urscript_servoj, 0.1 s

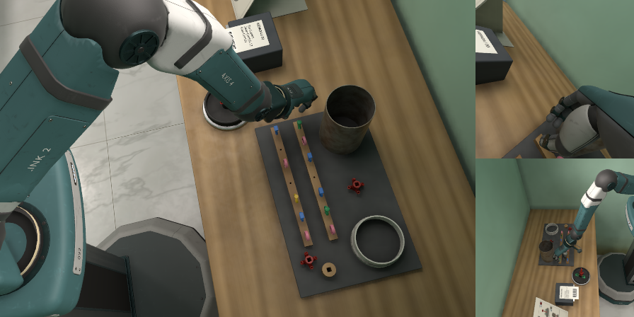R joints -23 55 107 -21 4, 568 234 83, 0 5 -100, 94 34 2, 22, tips 15 28 125, 24 65 125, 6 66 125. Torso joints 791. Base. Camera 418 -187 945, 1 36 -93, 97 -22 -8
servoj([-0.4005, 0.9678, 1.8727, -0.3622, 0.0685])
rq_move(196)
set_thumb([0.015, 0.028, 0.125])
set_index([0.024, 0.065, 0.125])
set_middle([0.006, 0.066, 0.125])
set_torso([0.791])
set_base([0.000, 0.000, 0.0000])

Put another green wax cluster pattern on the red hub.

servoj([-0.3690, 0.9974, 1.8962, -0.4877, 0.0639])
rq_move(195)
set_index([0.024, 0.066, 0.126])
set_base([0.000, 0.000, 0.0005])
